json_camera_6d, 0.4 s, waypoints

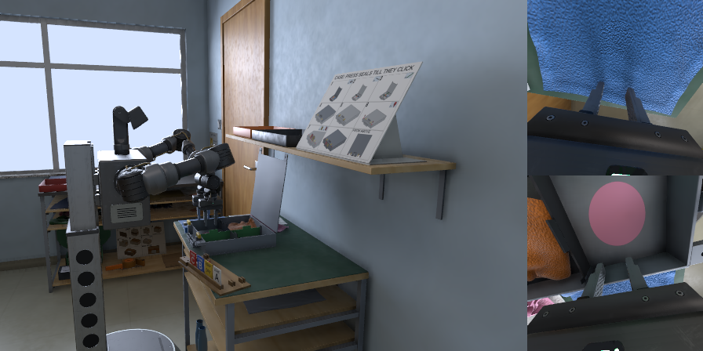R -260 234 1878, -2 99 17, -93 4 -35, 37. L -321 225 2051, -1 98 17, -93 5 -35, 39. Base. Camera 1381, 1 -99 -17
{"right": {"position": [-0.260, 0.234, 1.878], "rotation": [0.355, 0.164, -0.920, -0.935, 0.040, -0.353], "gripper": 0.037}, "left": {"position": [-0.321, 0.225, 2.051], "rotation": [0.355, 0.165, -0.920, -0.935, 0.054, -0.351], "gripper": 0.039}, "base": [0.000, 0.000, 0.000]}

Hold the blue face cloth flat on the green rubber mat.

{"right": {"position": [-0.264, 0.237, 1.886], "rotation": [0.352, 0.160, -0.922, -0.936, 0.056, -0.347], "gripper": 0.038}, "left": {"position": [-0.321, 0.231, 2.054], "rotation": [0.355, 0.162, -0.921, -0.935, 0.053, -0.351], "gripper": 0.039}, "base": [0.000, 0.000, 0.000]}
